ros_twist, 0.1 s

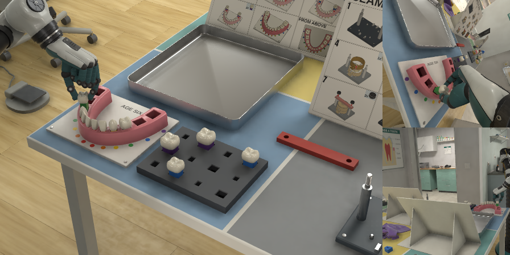R 552 -256 82, -26 -10 -96, 32 -95 1, 9, tips 15 30 124, 15 64 125, 7 45 63, -11 43 56, -22 42 51. Base. Camera -440 -964 884, 73 32 -60, 39 -92 -2

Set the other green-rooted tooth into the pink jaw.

twist: {linear: {x: 0.000, y: -0.005, z: -0.021}, angular: {x: 0.00, y: 0.00, z: 0.00}}
gripper: {position: 0.000}
thumb: {thumb_x: 0.000, thumb_y: 0.000, thumb_z: 0.000}
index: {index_x: 0.000, index_y: 0.000, index_z: 0.000}
middle: {middle_x: 0.000, middle_y: 0.000, middle_z: 0.000}
ring: {ring_x: 0.000, ring_y: 0.000, ring_z: 0.000}
little: {little_x: 0.000, little_y: 0.000, little_z: 0.000}
cmd_vel: {linear: {x: 0.000, y: 0.000}, angular: {z: 0.00}}
